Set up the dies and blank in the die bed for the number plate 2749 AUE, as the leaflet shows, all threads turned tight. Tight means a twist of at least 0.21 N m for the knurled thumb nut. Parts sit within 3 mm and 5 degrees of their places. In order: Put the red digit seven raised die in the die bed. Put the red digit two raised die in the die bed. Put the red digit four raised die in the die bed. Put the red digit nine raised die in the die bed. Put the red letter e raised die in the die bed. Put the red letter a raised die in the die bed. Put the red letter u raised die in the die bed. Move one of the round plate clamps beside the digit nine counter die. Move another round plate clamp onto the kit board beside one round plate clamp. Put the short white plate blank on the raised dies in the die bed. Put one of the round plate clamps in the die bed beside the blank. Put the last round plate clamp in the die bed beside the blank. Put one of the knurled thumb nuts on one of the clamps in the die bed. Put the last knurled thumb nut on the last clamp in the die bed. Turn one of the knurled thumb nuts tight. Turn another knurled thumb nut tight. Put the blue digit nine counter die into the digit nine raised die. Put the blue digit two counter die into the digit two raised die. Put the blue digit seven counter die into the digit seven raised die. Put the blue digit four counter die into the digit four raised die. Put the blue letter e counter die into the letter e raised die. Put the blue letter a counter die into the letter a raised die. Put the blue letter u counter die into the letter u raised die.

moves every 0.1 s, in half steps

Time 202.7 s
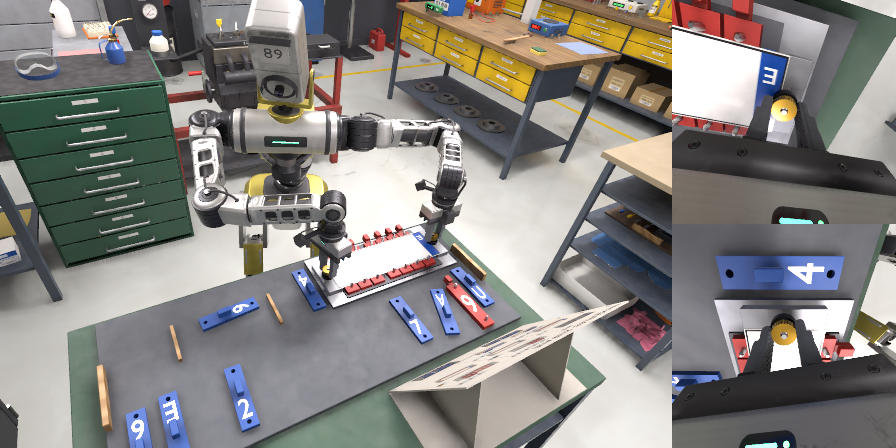C540 R509704437500600500443500582028e437658443 L587704478500600501593500536029e598654548

R500500500500572500500 L498500498500572502500
L498500500500528500500
R500500500500506500500
hold
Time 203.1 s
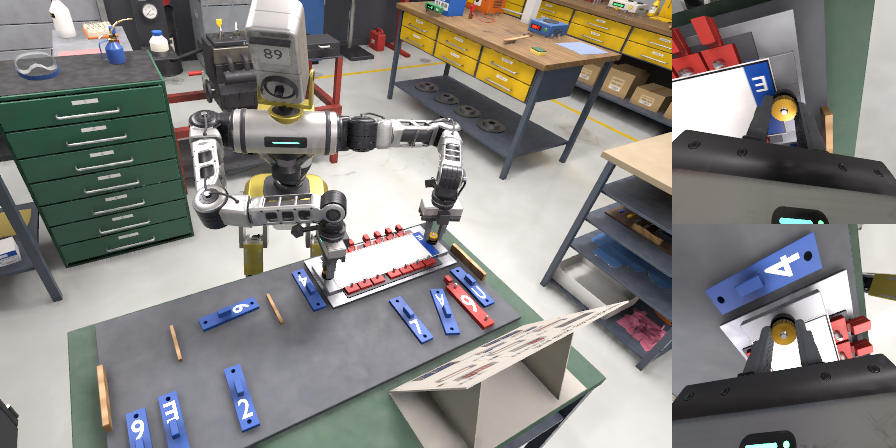C540 R509704437500600500471500596028e438659443 L587704478500600500600500505029e599653548

R498500500500494500510 L498500500500492500510
R498500500500452500509 L498500500500450500509e500506502
R500500500500406500500 L500500500500404500500
R500500500500386500500 L500500500500384500500e498508498
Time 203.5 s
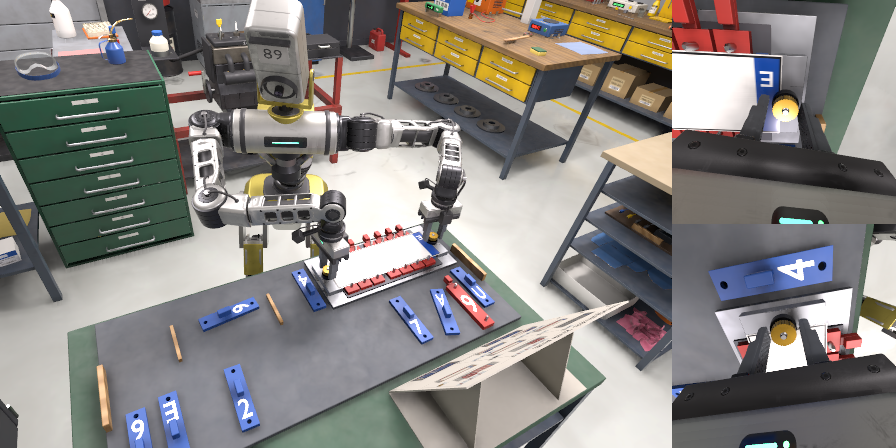C540 R509704437500600500440500580037e437658443 L587704478500600500592500540037e598654548

R500500500500382500500 L500500500500380500500
R500500500500380500500 L500500500500380500500
R500500500500380500500 L500500502500380500500e500500502
R500500500500380500500 L500500500500380498500
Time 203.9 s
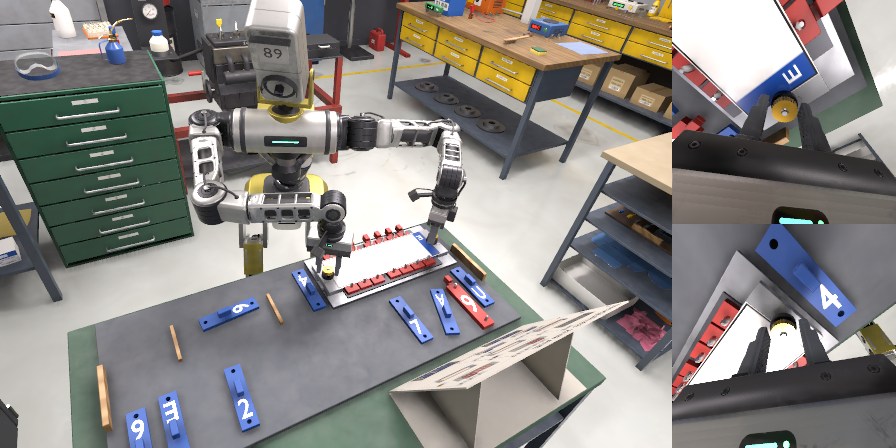C540 R509704437500600500400500504037e437655442 L586704478500600500526500596037e598654549

R500500500500380500500 L500500500500380500500e499506496
R500498500500380500500 L500500500500382500500
R500500500500380500500 L502500500500380500500e498506498
R500500500500380500500 L500500500500380500500
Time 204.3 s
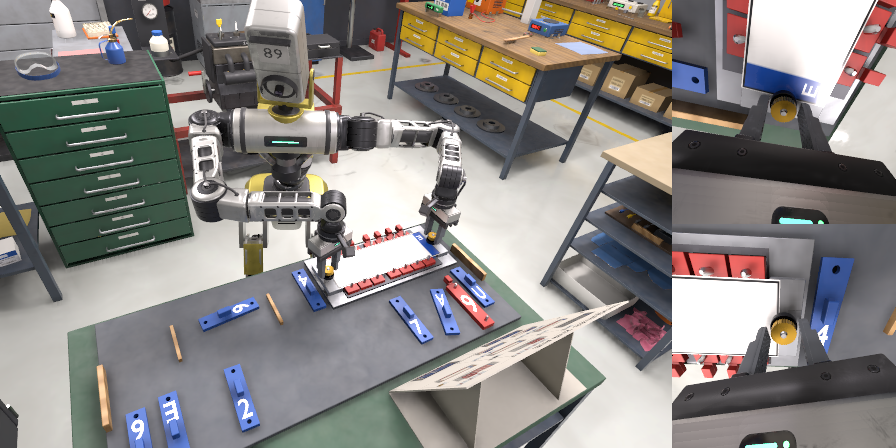C540 R509704437500600500435500424037e437652442 L587704478500600500441500581037e598655549

R500500500500382500500 L500500500500380500500e500502500
R500500500500382500500 L500500500502380500500
R500500500500380500500 L500500500500380500500e499506496
R500500500500380500500 L500500500500382500500
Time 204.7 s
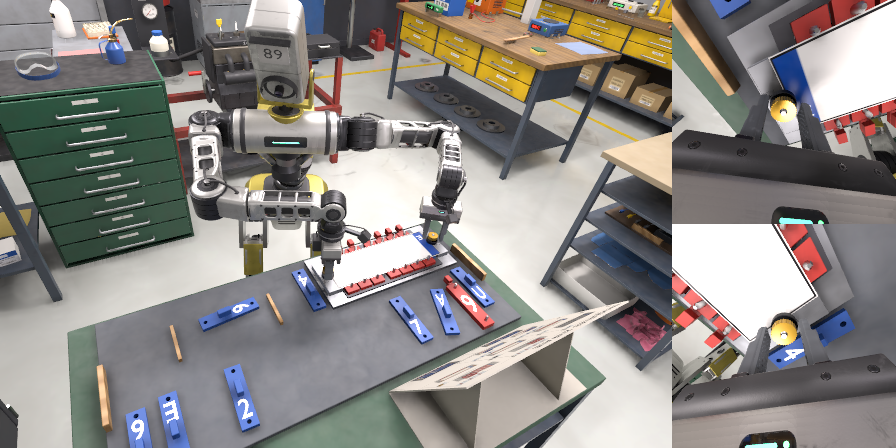C540 R509704437500600500518500402037e437651442 L587704478500600500400500505037e598655548

R500500500500380500500 L500500500500382500500e500504502
R500500500500380500500 L500500500500380500500
R500500500500380500500 L500500500500380498500e500504500
R500500500500380500500 L500500500500380500500
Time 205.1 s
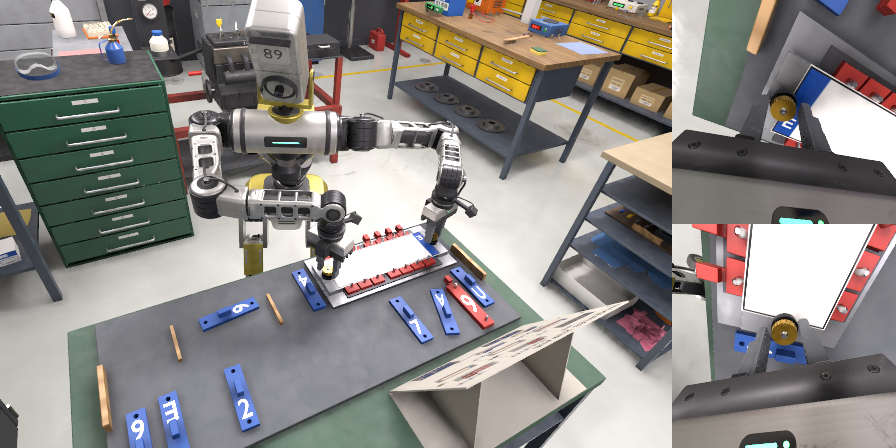C540 R509704437500600500588500453037e436650442 L587704478500600500434500425037e598656548

R500500500500380500500 L500500500500380500500e499506496
R500500500500382500500 L500500500500380500500
R500500500500382500500 L500500500500380500500e500504502
R500500500500380500500 L500500500500380500500
